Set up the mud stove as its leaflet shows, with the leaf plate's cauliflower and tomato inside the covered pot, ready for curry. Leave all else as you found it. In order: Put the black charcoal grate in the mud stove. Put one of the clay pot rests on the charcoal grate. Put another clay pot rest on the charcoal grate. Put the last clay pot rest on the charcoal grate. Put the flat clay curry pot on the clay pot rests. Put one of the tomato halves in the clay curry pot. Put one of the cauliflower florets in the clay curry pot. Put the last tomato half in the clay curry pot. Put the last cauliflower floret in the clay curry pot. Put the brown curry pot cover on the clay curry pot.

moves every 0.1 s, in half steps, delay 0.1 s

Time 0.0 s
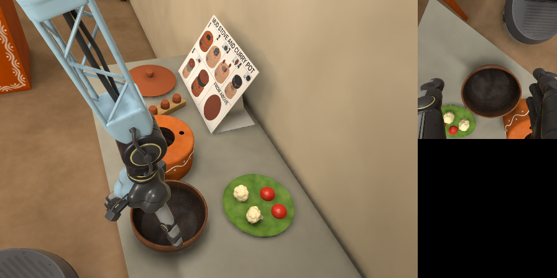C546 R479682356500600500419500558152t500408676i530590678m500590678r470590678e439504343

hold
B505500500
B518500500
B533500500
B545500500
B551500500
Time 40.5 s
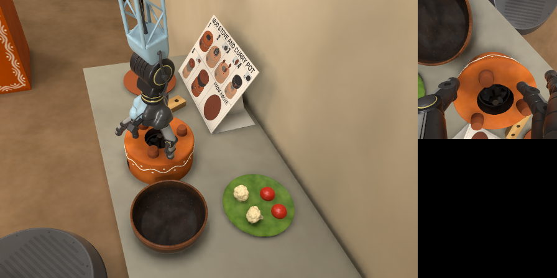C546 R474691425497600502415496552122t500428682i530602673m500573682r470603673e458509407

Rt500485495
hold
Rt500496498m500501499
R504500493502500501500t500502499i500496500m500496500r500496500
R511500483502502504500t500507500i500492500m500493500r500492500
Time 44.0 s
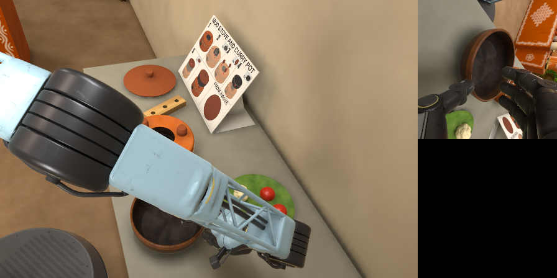C546 R513702363442567548449425542046t500464675i530533678m500533678r470533678e469575322

R497558497
R498552499
R500548500
R499544502t500501500i500499500m500499500r500499500
R500534500t500504500i500496500m500496500r500496500
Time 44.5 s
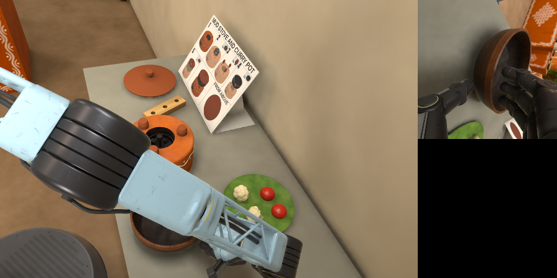C546 R513716363442566548449425542047t500463676i530533678m500534678r470534678e470588324

R500522500
R500510500t500504500i500496500m500496500r500496500
Rt500504500i500496500m500496500r500496500
Rt500504500i500496500m500496500r500496500
Rt500504500i500496500m500496500r500496500
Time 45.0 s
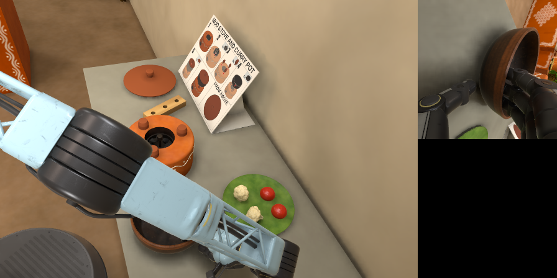C546 R513720363442567548449425542037t500468675i530528678m500528678r470529678e470593326

Rt500504500i500496500m500496500r500496500
Rt500504500i500501500m500496500r500501500
Rt500504500i500501500m500496500
Rt500504500m500496500
Rt500504500m500496500
Rt500504500m500496500
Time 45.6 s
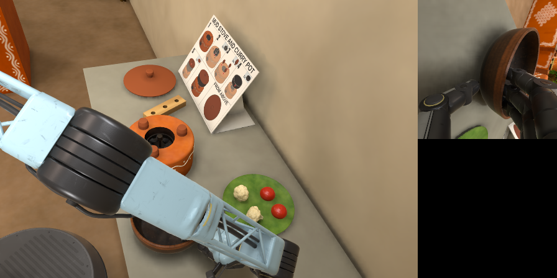C546 R513720363443567547449426543023t500475675i530527678m500522678r470528678e470592325

Rt500504500m500496500
Rt500504500m500496500
Rt500504500m500501500
Rt500504500
Rt500504500
Rt500504500
Rt500504500
hold
Rt500499500
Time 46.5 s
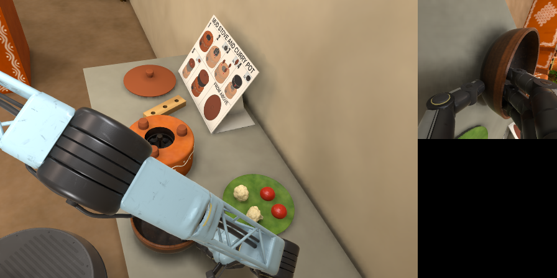C546 R513720363443567547449426543013t500484675i530527678m500520678r470528678e470592325

Rt500508497i500494499m500495499r500495499
Rt500517492i500489497m500490497r500490497
R500494500t500523488i500486496m500487495r500486496
R500488500
R499478502t500522489i500488496m500489496
R499466504
R498450509
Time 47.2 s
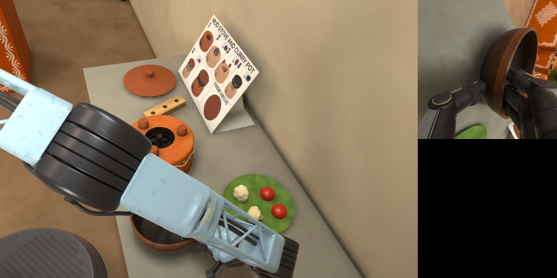C546 R513718363443568547448426543008t500486674i530524677m500517677r470526677e470590325

R496436515m500488496
R495424522
R495414527503502505500
R494410532
R493410533
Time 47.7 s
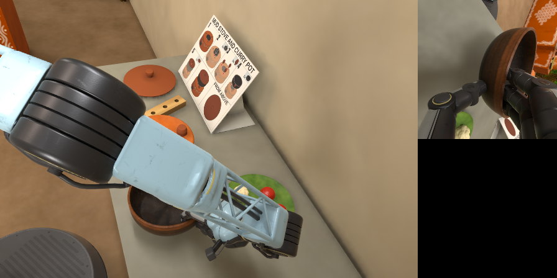C546 R512700368445569546447428545008t500487674i530524677m500518677r470526677e469572323

R492414535506502505500
R493418539
R490428546
R489444556
R486462567
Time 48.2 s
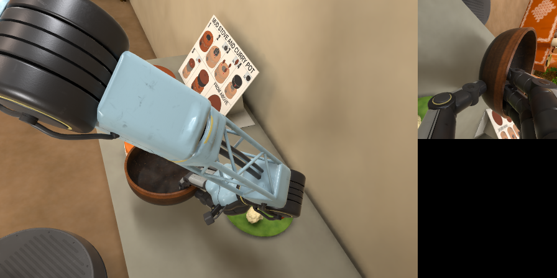C546 R509679381445569547447428545008t500487674i530524677m500518677r470526677e467550325

R484476575505502507500
R481488581
R480494585
R482496587
R482498584505502504500
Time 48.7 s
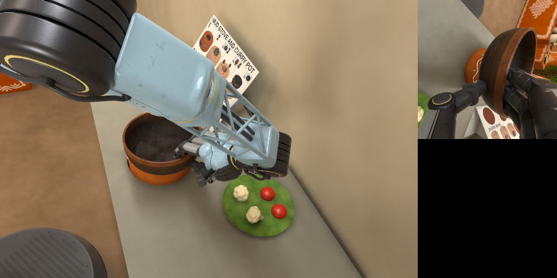C546 R504677401445569548448427545008t500487674i530524677m500518677r470526677e468547331

R481500581
R481502578
R485504568
R487506552505502504500
R493504533
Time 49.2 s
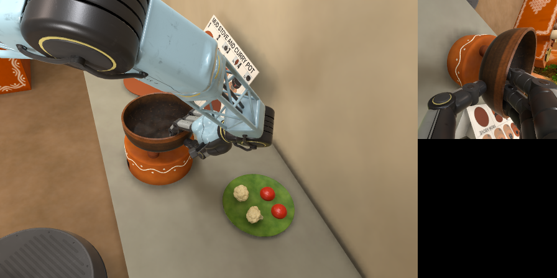C546 R500678421446569548449428546008t500487674i530524677m500518677r470526677e472546341

R496500517
R498498509
hold
R498496499505500507500
R500496497506500508500
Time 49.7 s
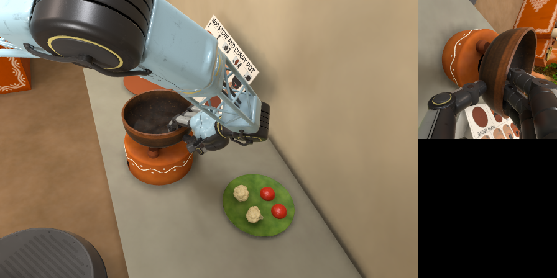C546 R499679425446569548449427546008t500487674i530524677m500518677r470526677e473547343

hold
R500496500506500505500
R500496500506500505500
R499502502508500509500
R500510503508500512500
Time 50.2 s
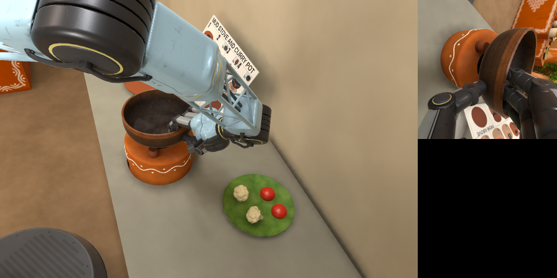C546 R499680425445567550450426545008t500487674i530524677m500518677r470526677e473549342

R500518506510500513500
R500518506511500512500
R500516503
R500510500
R500506500
